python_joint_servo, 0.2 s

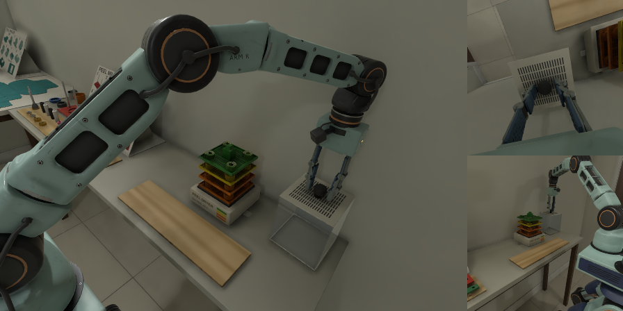R joints 20 43 -12 59 8 78 -29, 587 -270 1009, 0 0 -100, 2 100 0, 46. Torso joints 314. Base. Camera 43 -376 1401, 69 49 -54, 62 -78 8
arm.servo_j([0.347, 0.757, -0.206, 1.030, 0.144, 1.370, -0.502])
arm.gripper.move(0.046)
torso.move(0.314)
base.move(0.000, 0.000, 0.000)

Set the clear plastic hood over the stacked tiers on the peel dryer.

arm.servo_j([0.346, 0.758, -0.206, 1.037, 0.144, 1.362, -0.502])
